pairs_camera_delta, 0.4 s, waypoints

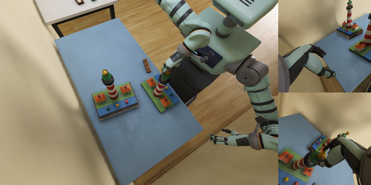R 140 -101 613, -5 39 92, -90 38 -21, 21, tips 12 16 104, 13 62 105, 5 36 61. L 372 194 588, -22 -2 98, 92 -35 20, 59, tips 12 -4 104, 18 -76 105, 4 -75 105. Base. Camera 819, 5 -39 -92

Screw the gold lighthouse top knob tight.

R: position x=-1 y=-1 z=+0 rotation rx=+1.6 ry=-14.8 rz=-35.3 grip=+1 thumb thumb_x=+0 thumb_y=+0 thumb_z=+0 index index_x=+0 index_y=+0 index_z=+0 middle middle_x=+0 middle_y=+0 middle_z=+1 | L: position x=-1 y=-1 z=+0 rotation rx=+0.3 ry=-0.1 rz=+0.1 grip=-1 thumb thumb_x=+0 thumb_y=+0 thumb_z=+0 index index_x=+0 index_y=+0 index_z=+0 middle middle_x=+0 middle_y=+0 middle_z=+0 | base forward=+0 left=+0 turn_left=+0.1
